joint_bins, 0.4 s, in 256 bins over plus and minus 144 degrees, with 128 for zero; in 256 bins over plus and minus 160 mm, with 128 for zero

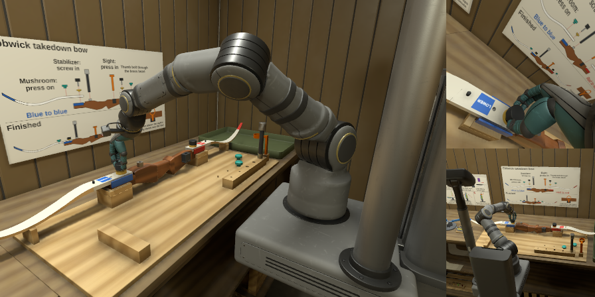R joints -64 52 -65 91 45 35 7, 582 140 117, -2 1 -100, 97 -26 -2, 24, tips 14 21 104, 21 57 105, 6 58 105. Torso joints 581. Base. Camera -30 577 388, 50 -82 -29, -85 -53 3

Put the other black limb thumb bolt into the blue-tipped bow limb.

140 142 121 99 124 163 174 29 128 123 130 128 132 129 129 130 129 128 128 128 128
